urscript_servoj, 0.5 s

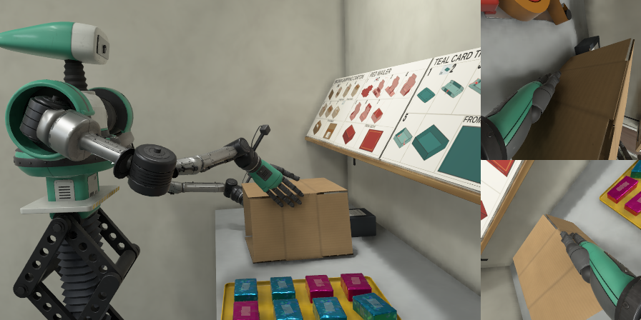R joints 64 21 -74 85 -139 48 -37, 594 99 253, 27 90 -34, 66 -43 -61, 30, tips 55 103 75, 27 143 96, 4 153 102, -17 143 100, -39 119 90. L joints 19 19 9 62 80 -57 52, 583 269 102, 40 -92 4, -61 -23 76, 29, tips 55 -104 74, 27 -144 97, 5 -154 102, -22 -139 104, -39 -121 88. Torso joints 367. Base. Camera 458 -1188 503, 1 99 -14, 100 -2 -6
servoj([1.1215, 0.3727, -1.2870, 1.4867, -2.4286, 0.8362, -0.6414]) # right
rq_move(176) # right
set_thumb([0.055, 0.103, 0.075]) # right
set_index([0.027, 0.143, 0.096]) # right
set_middle([0.004, 0.153, 0.102]) # right
set_ring([-0.017, 0.143, 0.100]) # right
set_little([-0.039, 0.119, 0.090]) # right
servoj([0.3231, 0.3283, 0.1551, 1.0783, 1.3919, -1.0017, 0.9001]) # left
rq_move(177) # left
set_thumb([0.055, -0.104, 0.074]) # left
set_index([0.027, -0.144, 0.097]) # left
set_middle([0.005, -0.154, 0.102]) # left
set_ring([-0.022, -0.139, 0.104]) # left
set_little([-0.039, -0.121, 0.088]) # left
set_torso([0.367])
set_base([0.000, 0.000, 0.0000])

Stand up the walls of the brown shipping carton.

servoj([1.0890, 0.2433, -1.3159, 1.3627, -2.5160, 0.7978, -0.5931]) # right
set_thumb([0.055, 0.104, 0.075]) # right
set_index([0.027, 0.144, 0.097]) # right
set_middle([0.004, 0.154, 0.102]) # right
set_ring([-0.018, 0.146, 0.096]) # right
set_little([-0.040, 0.123, 0.084]) # right
servoj([0.4091, 0.2655, 0.2506, 0.8372, 1.5916, -1.1218, 0.7661]) # left
set_middle([0.005, -0.153, 0.102]) # left
set_ring([-0.021, -0.142, 0.099]) # left
set_little([-0.040, -0.123, 0.085]) # left
set_base([0.000, 0.000, -0.0001])
